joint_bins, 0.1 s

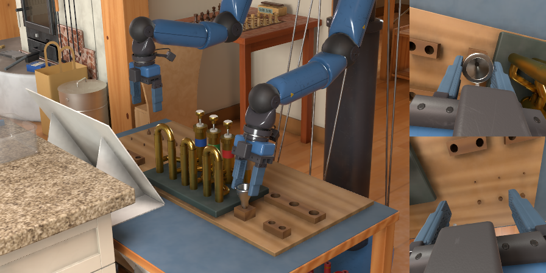R joints 3 19 86 0 -104 -3, 549 -242 173, 0 0 -100, 0 -100 0, 94. L joints 4 20 67 1 -70 -2, 621 253 91, 30 1 -95, 3 -100 0, 46. Torso joints 750. Base. Camera 1667 1336 829, -60 -71 -37, -75 66 -3

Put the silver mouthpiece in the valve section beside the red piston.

128 128 128 128 128 128 255 128 126 139 128 119 128 107 128 128 128 128
